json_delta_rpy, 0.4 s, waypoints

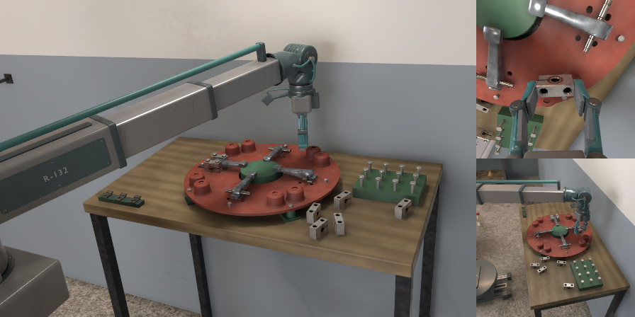R 862 -333 924, -1 0 -100, 94 34 -1, 49. Camera -374 -805 1468, 80 44 -41, 45 -89 -9

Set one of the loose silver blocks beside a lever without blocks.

{"arm": {"position": {"x": 32.5, "y": 34.0, "z": -19.7}, "rotation": {"roll": 0.2, "pitch": -0.2, "yaw": -20.5}, "grip": 0.39}}
